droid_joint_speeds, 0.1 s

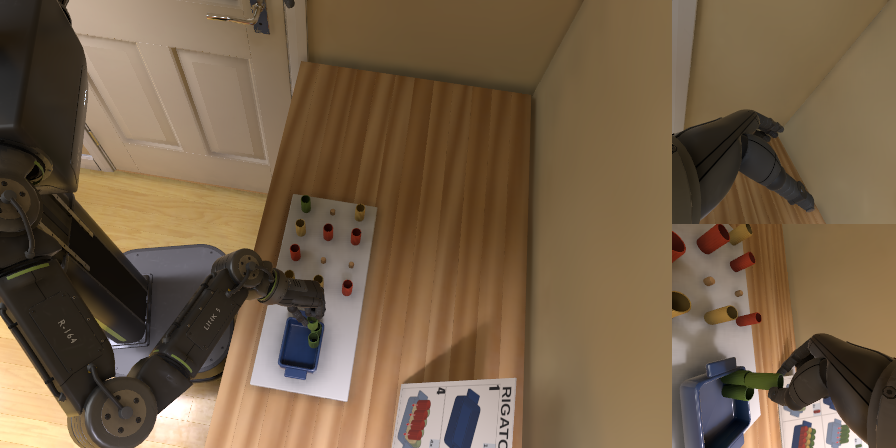R joints 44 60 -81 116 4 -70 51, 479 -282 125, 17 -49 -86, 96 28 3, 9, tips 13 23 104, 14 51 105, 5 38 53, -8 34 48, -18 34 43. L joints 138 50 -120 139 -133 75 6, 505 135 530, 74 -57 -34, -54 -82 19, 81, tips 13 10 103, 18 -89 104, 3 -89 105, -11 -90 102, -24 -88 86. Torso joints 925. Camera 476 -567 1165, 6 42 -91, 100 -9 2

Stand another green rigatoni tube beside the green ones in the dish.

[-0.01, 0.14, 0.01, -0.02, 0.06, -0.03, 0.11, 1.00, 0.000, 0.000, 0.000, 0.000, 0.000, 0.000, 0.000, 0.000, 0.000, -0.010, 0.009, -0.007, -0.002, 0.009, -0.010, 0.00, 0.00, 0.00, 0.00, 0.00, 0.00, 0.00, 0.00, 0.000, 0.000, 0.000, 0.000, 0.000, 0.000, 0.000, 0.000, 0.000, 0.000, 0.000, 0.000, 0.000, 0.000, 0.000, 0.000]
